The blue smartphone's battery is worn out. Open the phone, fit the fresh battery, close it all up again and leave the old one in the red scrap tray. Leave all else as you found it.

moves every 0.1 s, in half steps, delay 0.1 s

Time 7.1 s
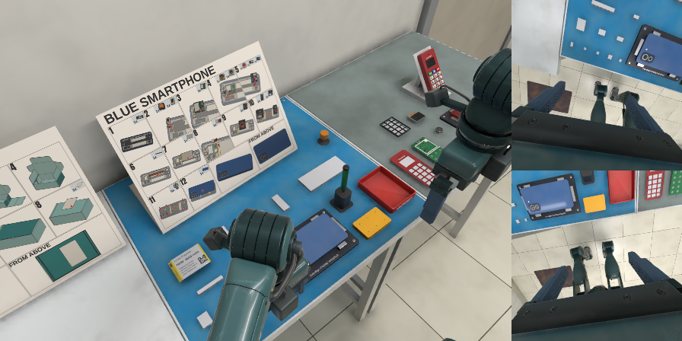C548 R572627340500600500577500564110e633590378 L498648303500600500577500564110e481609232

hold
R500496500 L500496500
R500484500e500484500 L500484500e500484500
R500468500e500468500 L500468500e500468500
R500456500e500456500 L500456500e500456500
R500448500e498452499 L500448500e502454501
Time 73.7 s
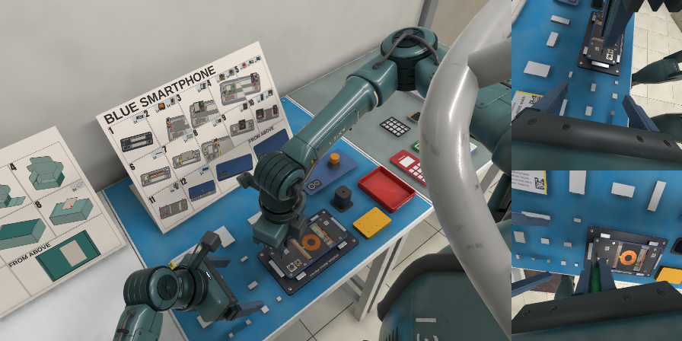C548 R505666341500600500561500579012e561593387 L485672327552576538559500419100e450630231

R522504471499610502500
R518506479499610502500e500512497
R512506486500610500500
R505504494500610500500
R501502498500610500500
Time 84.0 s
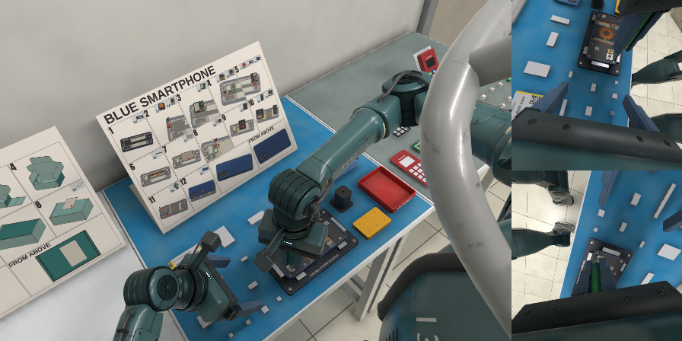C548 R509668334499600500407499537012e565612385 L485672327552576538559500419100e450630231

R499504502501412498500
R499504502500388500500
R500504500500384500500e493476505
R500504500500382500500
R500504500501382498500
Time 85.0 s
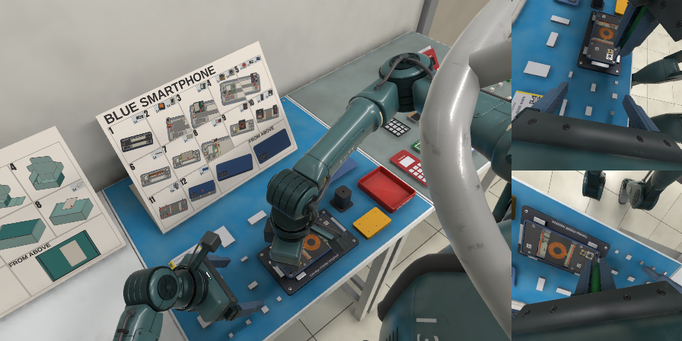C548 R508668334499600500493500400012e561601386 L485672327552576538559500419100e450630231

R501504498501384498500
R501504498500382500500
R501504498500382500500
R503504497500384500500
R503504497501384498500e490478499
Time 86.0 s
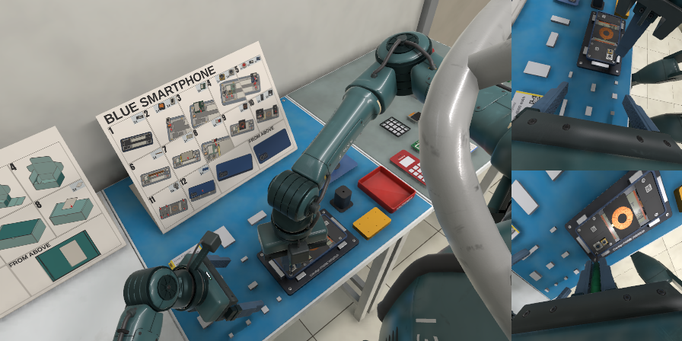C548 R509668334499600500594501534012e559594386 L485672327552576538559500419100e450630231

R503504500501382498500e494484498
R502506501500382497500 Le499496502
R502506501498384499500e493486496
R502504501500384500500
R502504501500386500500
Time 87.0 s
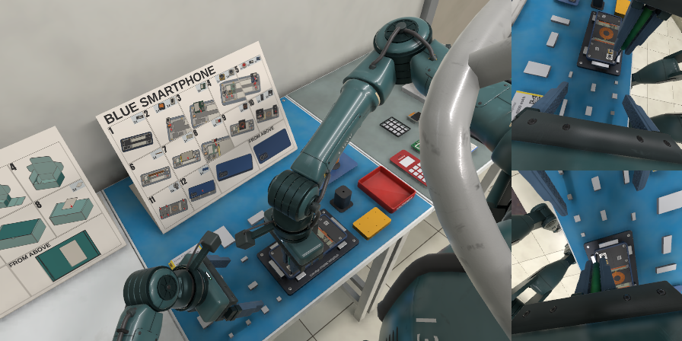C548 R509668334500600500445499583012e557588386 L485672327552576538559500419100e450630231

hold
hold
R500496500
R500490500498508499500
R500490500498548499500
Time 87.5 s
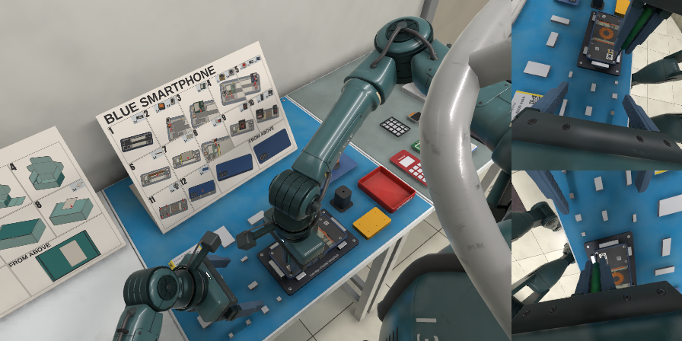C548 R509668334500600500443499582012e557588386 L485672327552576538559500419100e450630231

R501494498500594500500e502502501
R500500497500616500500
R500500497500620500500
R498500499500620500500e502508501
R498500499500620500500
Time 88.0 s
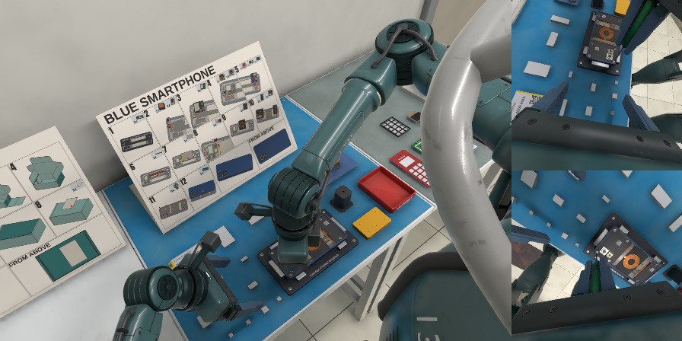C548 R509667334500600500528500596012e558590386 L485672327552576538559500419100e450629231

R498500499500620500500
R500500500500620500500
R498500499500622500500
R498500499500620500500
R497500500500620500500e503512500
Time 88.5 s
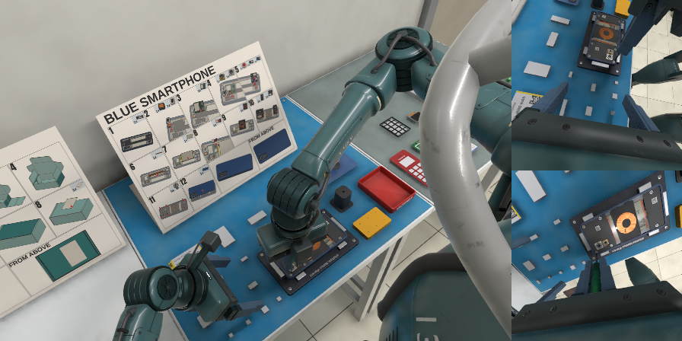C548 R509667334500600500598500519012e559594386 L485672327552576538559500419100e450629231

R499500502500620500500
R499500502502620501500
R500502500502622501500e504516501
R500500500500622500500
R500500500499620502500
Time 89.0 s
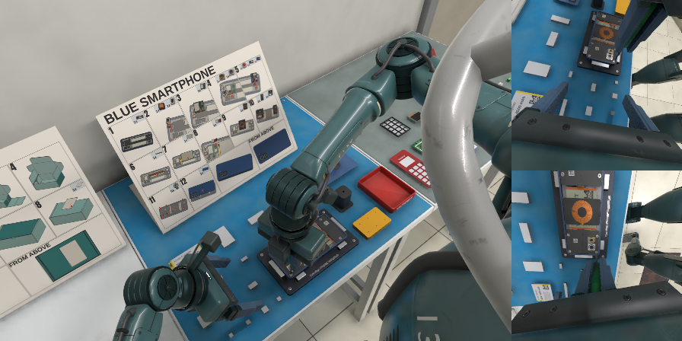C548 R508667334500600500562500422012e560598386 L485672327552576538559500419100e450630231

R499500502500620500500e504510501
R500500503500620500500
R500500503500622500500
R502500501500620500500
R502500501500620500500
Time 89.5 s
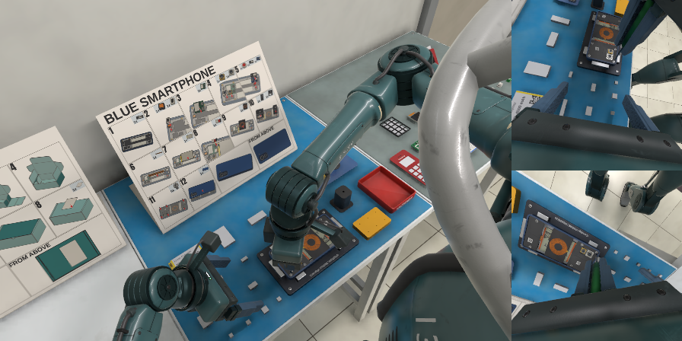C548 R508667334500600500459500409012e562602386 L485672327552576538559500419100e450630231

R502500501500620500500
R502500501500622500500e504514498
R500500500500622500500
R500502500500620500500
R502504501500612500500
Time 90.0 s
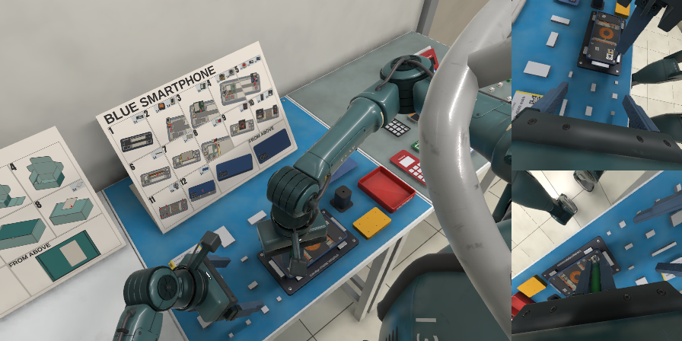C548 R508667334500600500401500484012e563605386 L485672327552576538559500419100e450630231

R502506501500572500500
R500508500500528500500
hold
R501504498500492500500
R501504498500454500500
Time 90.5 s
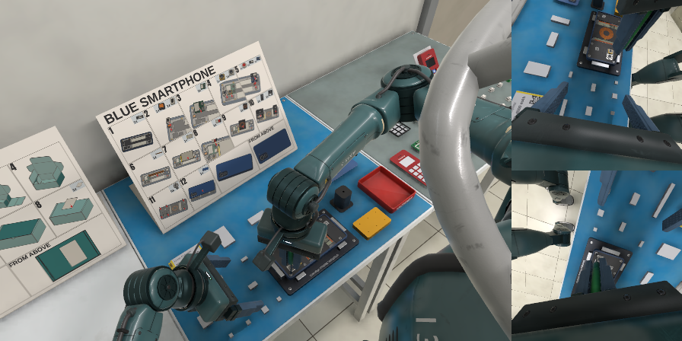C548 R508668334500600500407500537012e564609385 L485672327552576538559500419100e450630231

R500504500500412500500e495480503
R498502499500388500500
R498502499501384498500
R498502499501384498500
R498502499500384500500
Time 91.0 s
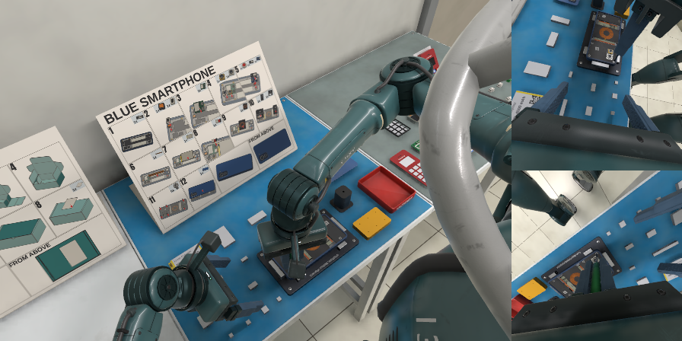C548 R508668334500600501410500456012e562604386 L485672327552576538559500419100e450630231

R498504499500382500500e492478501
R498504499500382500500
R498504499500384500500
R500504497500384500500
R500504497500382500500
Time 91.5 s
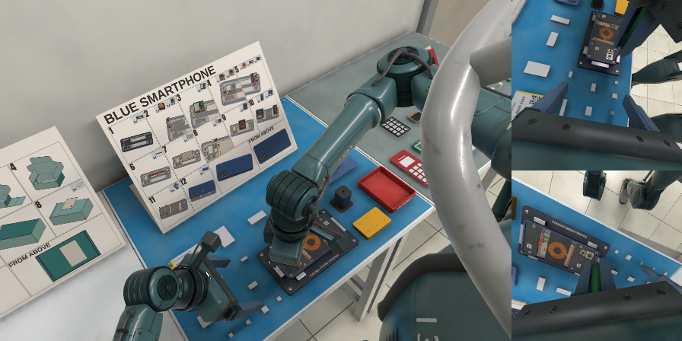C548 R508668334500600501483501402012e561600386 L485672327552576538559500419100e450630231

R500504497498382499500
R501504498498384499500e494480500
R501504498500384500500
R501504498500384500500
R501504498500384500500
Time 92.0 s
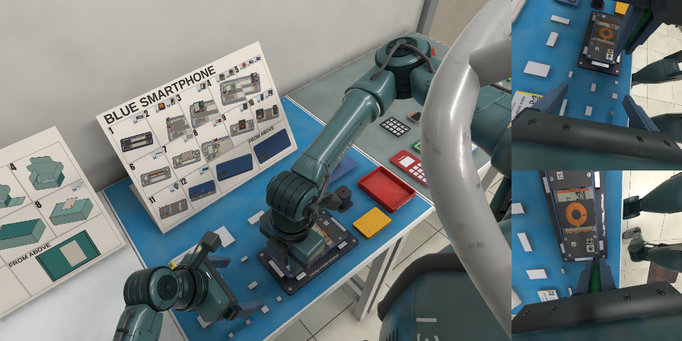C548 R508668334500600501583501444012e559595386 L485672327552576538559500419100e450630231

R501504498500382500500
R503504500500382500500
R500504500498382499500e497484500
R500504500498384499500
R500504500500384500500
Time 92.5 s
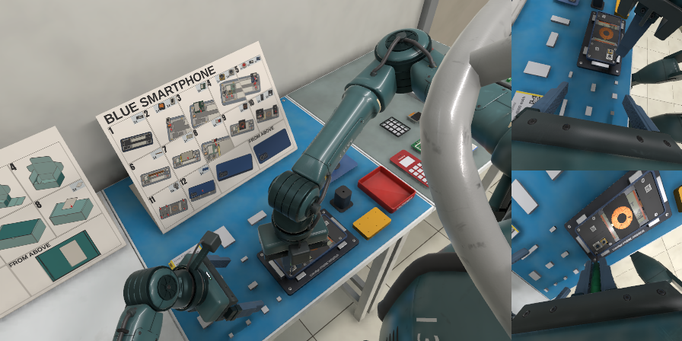C548 R509668334500600500594500534012e558592386 L485672327552576538559500419100e450629231

R500504500500384500500
R500504500500384500500e493482499
R500504500500382500500
R500504500500382500500
R500504500498386499500
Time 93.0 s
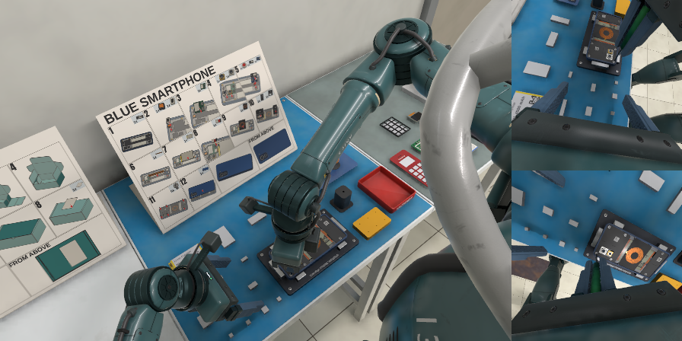C548 R509668334500600501507499600012e557588386 L485672327552576538559500419100e450630231

R500504500498402499500
R500504500500424500500
R501504498500456500500
R501504498498482499500
hold
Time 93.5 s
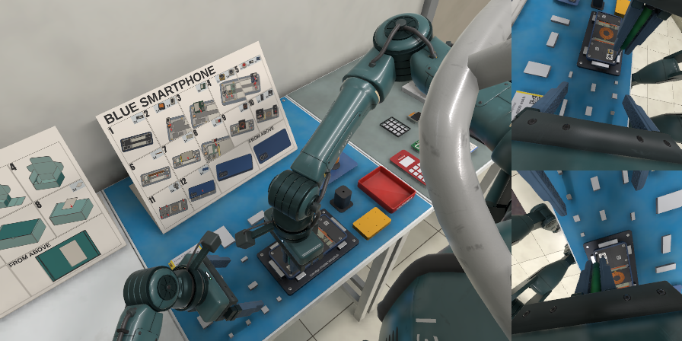C548 R509668334500600501445499584012e557586385 L485672327552576538559500419100e450630231

hold
R501498498
R501492498500508500500
R501492498499548502500e503496500
R500494500499592502500e504502501
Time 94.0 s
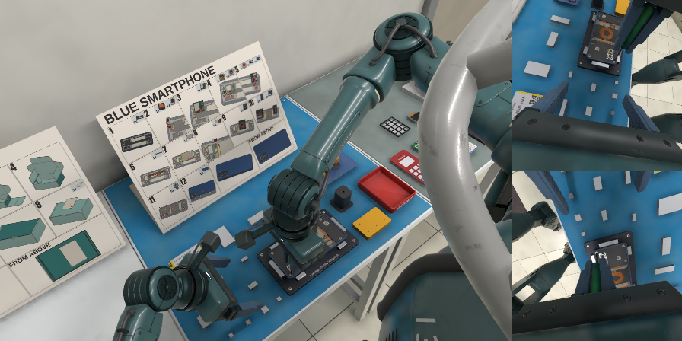C548 R509667334500600501449500586012e557586386 L485672327552576538559500419100e449630231

R500498500500616500500
R500500497500620500500
R500502497500620500500
R500500500500620500500e502506504
R498500499499620502500
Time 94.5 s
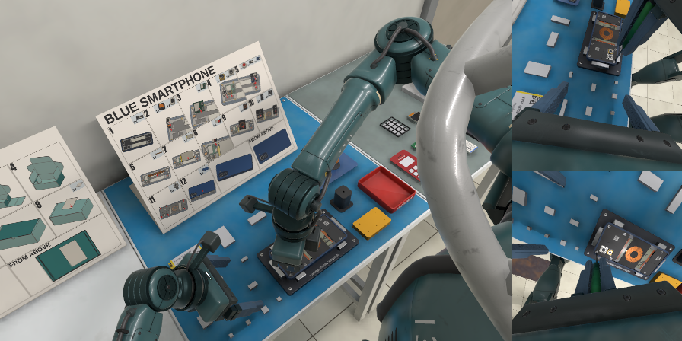C548 R509667334500600500548500588012e558588386 L485672327552576538559500419100e449630231

R498500499499620502500
R498500499500620500500
R497500500500620500500
R497500500500620500500e503514500
R499500502500620500500
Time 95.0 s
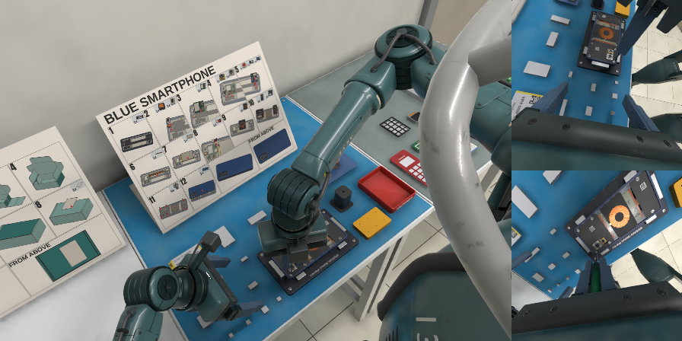C548 R509667334500600500600500509012e558592386 L485672327552576538559500419100e450630231

R500500500500622500500e504512501
R500502500499620502500
R499500502500620500500
R499500502500620500500e503514500
R499500502500620500500
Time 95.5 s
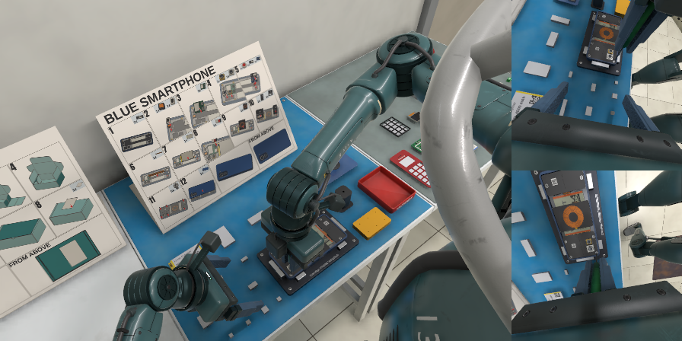C548 R508667334500600500554500416012e560596386 L485672327552576538559500419100e450629231

R499500502500622500500
R502498501500620500500e504510501
R502498501500620500500
R502498501500620500500
R502500501500620500500
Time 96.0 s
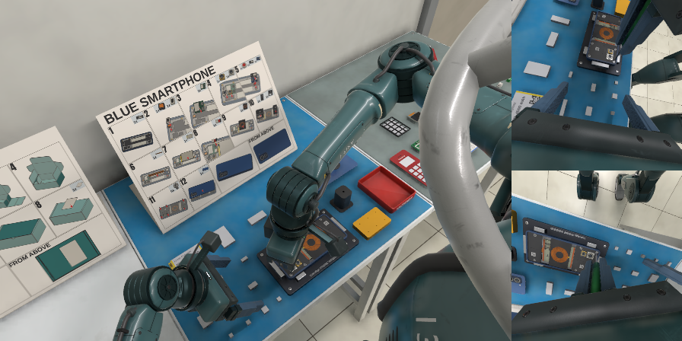C548 R508667334500600500440500420012e561600387 L485672327552576538559500419100e450630231

R500502500500620500500
R500500500500622500500e506516500
R501500498500622500500
R503502500500612500500
R501508498500572500500
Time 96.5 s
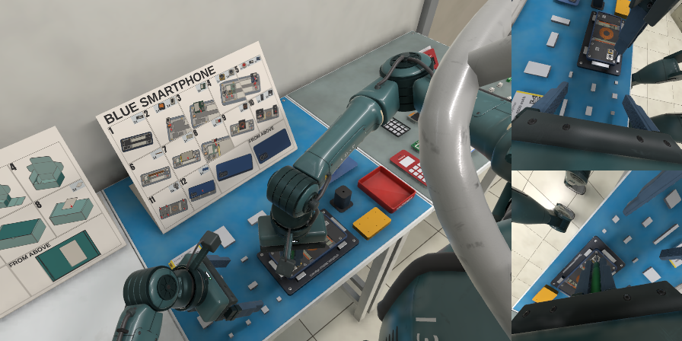C548 R509667334500600500401500516012e563605386 L485672327552576538559500419100e450629231

R500510500
R499506502500504500500
R500504500500492500500e499494502
R500504500500454500500e496486502
R500502500500412500500
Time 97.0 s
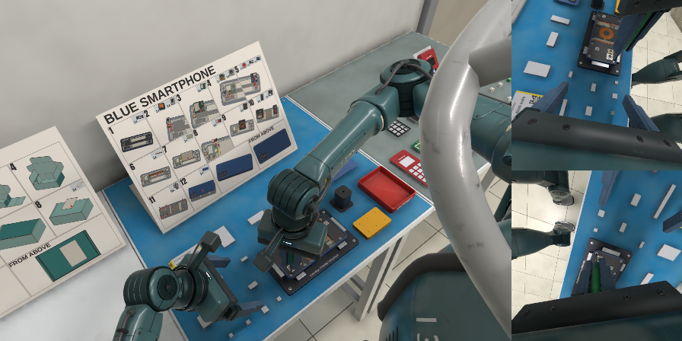C548 R509668334500600500406500535012e563606386 L485672327552576538559500419100e450630231

R500502500500388500500
R500502500500384500500
R499502502501384498500
R499504502501384498500e490482499
R497504500500384500500
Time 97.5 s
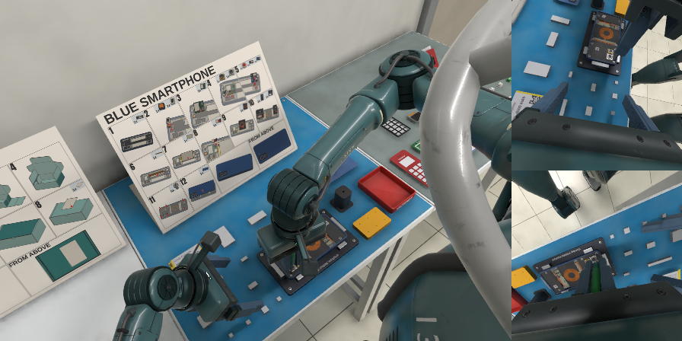C548 R508668334500600500416500446012e562602386 L485672327552576538559500419100e450629231

R498504499500384500500
R500504500500384500500e494482500
R501502498500386500500
R501504498500386500500
R501504498500384500500
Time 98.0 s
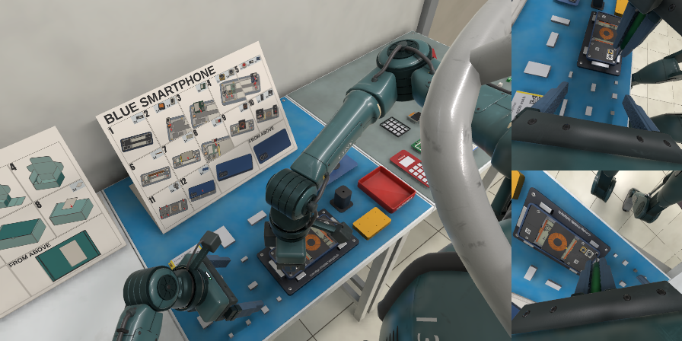C548 R508668334500600500504500400012e560597386 L485672327552576538559500419100e450629231

R501504498500384500500e493482499
R501504498500384500500
R501504498500386500500
R501504498500384500500
R503504500500384500500
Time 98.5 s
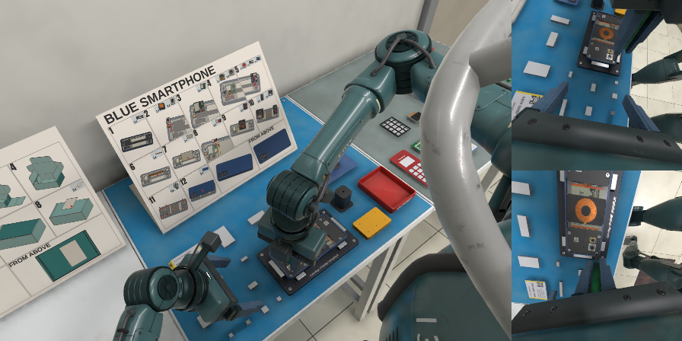C548 R508668334500600500589500454012e559593386 L485672327552576538559500419100e450630231

R503504500501384498500e493480499
R503504500501386498500
R503504500501384498500
R502504501500386500500
R502504501498384499500
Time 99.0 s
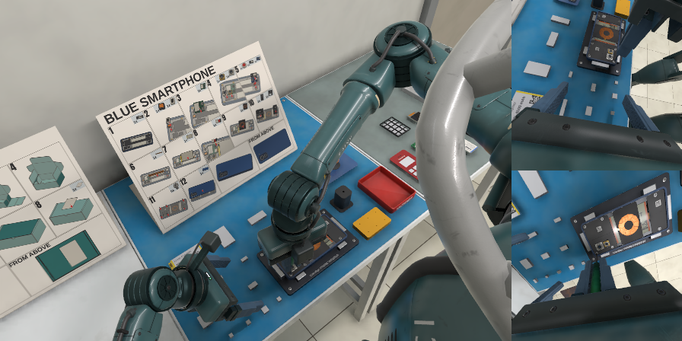C548 R509668334500600500578500562012e557589386 L485672327552576538559500419100e449630231

R502504501498384499500e496486499
R502504501501384498500
R502504501500386500500
R502504501500388500500
R502504501500404500500
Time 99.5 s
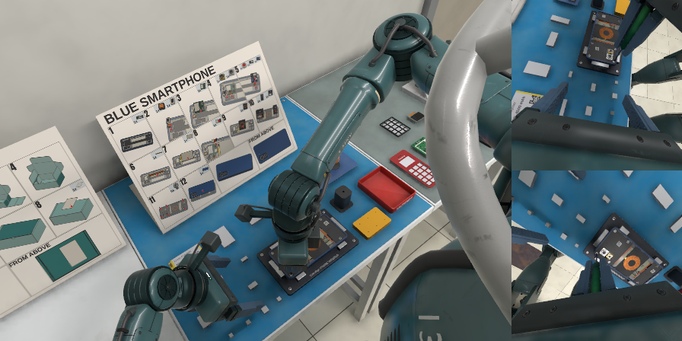C548 R509668334500600500496500600012e557586386 L485672327552576538559500419100e450629231

R502504501501424498500
R500504500501456498500
hold
hold
hold
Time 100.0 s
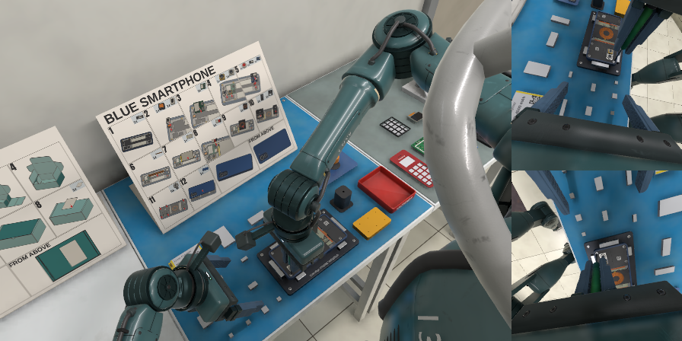C548 R509668334500600500443500582012e556585385 L485672327552576538559500419100e450629231

R502500501
R502496501
R502494501
R500492500500508500500
R500494497500548500500
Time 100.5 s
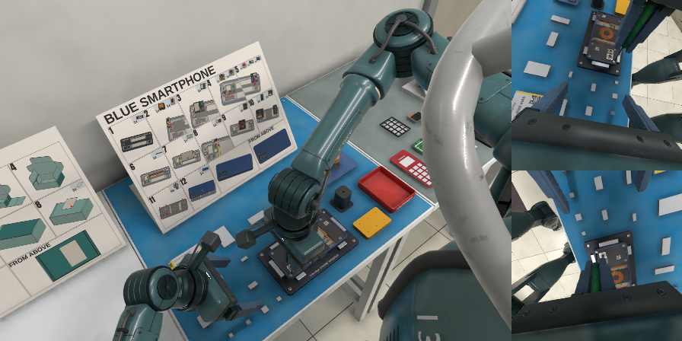C548 R509667334500600500444500583012e556584385 L485672327552576538559500419100e450629231

R500498497500594500500
R501500498500616500500
R500500500500620500500
R498500499499620502500e503508503
R498500499500622500500
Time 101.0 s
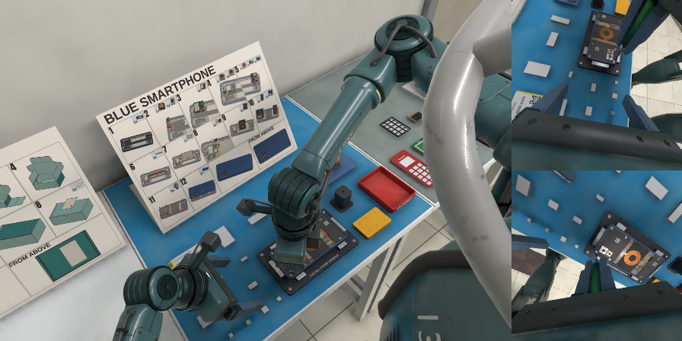C548 R509667334500600500538500593012e557587386 L485672327552576538559500419100e450629231

R498498499500622500500
R498500499500620500500
R498502499500620500500
R498500499500620500500
R498500499500620500500e503512500
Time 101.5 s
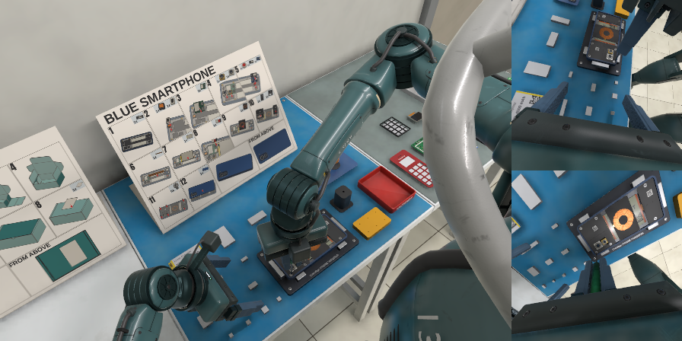C548 R509667334500600500600500508012e558592386 L485672327552576538559500419100e450629231

R497500500502620501500
R497500500502620501500
R500502500499620502500e504512501
R502500501499620502500
R500500503500622500500
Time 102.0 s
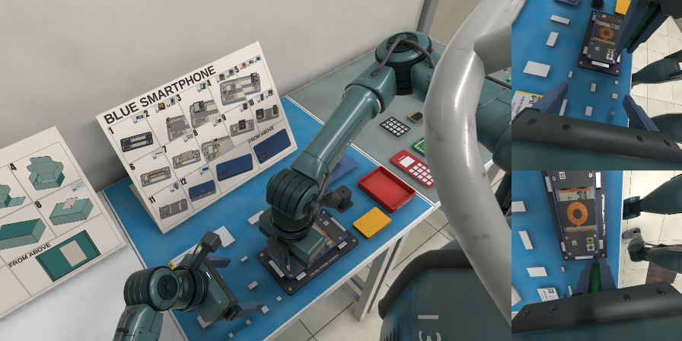C548 R508667334499600500563500422012e559594386 L485672327552576538558500419100e450629231

R499498502500622500500
R499500502500620500500
R500500503500620500500
R502500501500620500500e506514500
R502500501500620500500
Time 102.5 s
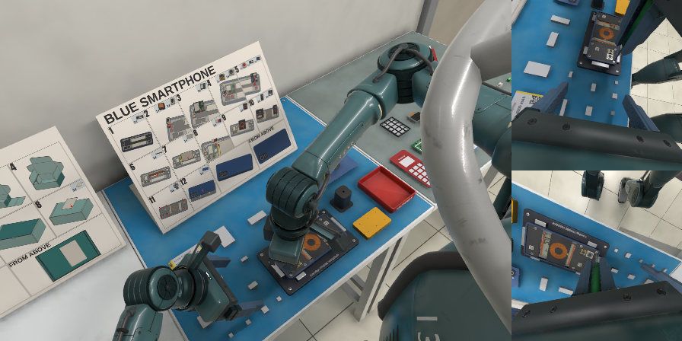C548 R508667334500600500459500409012e561599386 L485672327552576538559500419100e450629231

R502500501500620500500
R502500501500622500500
R500500500500620500500e504516498
R501502498500620500500
R501504498500612500500
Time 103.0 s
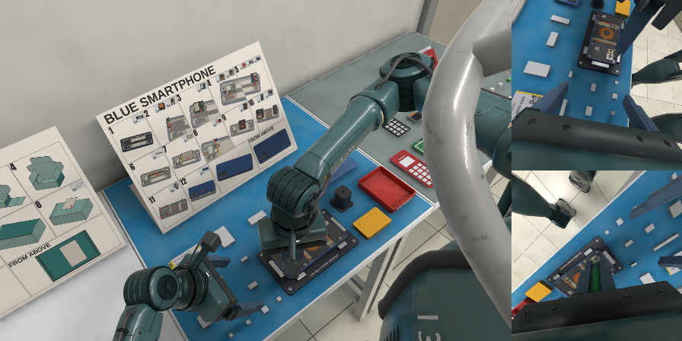C548 R508667334500600500400500494012e562604386 L485672327552576538559500419100e450629231

R501506498500572500500
R500508500500528500500
R498506499
R500504500
hold
hold
